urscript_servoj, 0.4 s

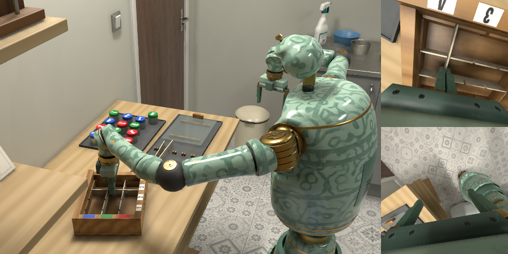R joints 134 86 -113 135 -121 118 -76, 341 -353 990, 0 0 -100, -100 8 0, 110. L joints 84 44 -67 62 112 -114 -95, 609 390 891, 1 0 -100, -54 84 -1, 2. Torso joints 270. Base. Camera -265 1297 1820, 46 -75 -48, -85 -53 1
servoj([2.3303, 1.5026, -1.9646, 2.3621, -2.1083, 2.0553, -1.3252]) # right
rq_move(0) # right
servoj([1.4605, 0.7659, -1.1768, 1.0792, 1.9538, -1.9899, -1.6565]) # left
rq_move(251) # left
set_torso([0.270])
set_base([0.000, 0.000, 0.0000])

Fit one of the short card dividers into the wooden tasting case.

servoj([1.4600, 0.7596, -1.1775, 1.0675, 1.9531, -1.9899, -1.6614]) # left
rq_move(195) # left
set_base([0.000, 0.000, 0.0002])
